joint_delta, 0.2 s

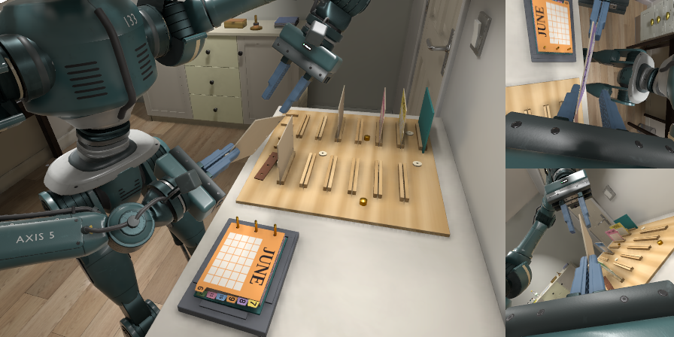R joints 72 48 -98 110 21 31 -100, 404 15 210, 3 100 9, 84 2 -54, 2. L joints 113 43 -107 91 -39 87 142, 416 140 266, -39 -43 -82, -90 -4 44, 32. Torso joints 423. Base. Camera 768 -346 521, -54 62 -56, 78 63 -6

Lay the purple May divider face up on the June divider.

R527545436467533553626498 L511465499507469482505500 B500500500
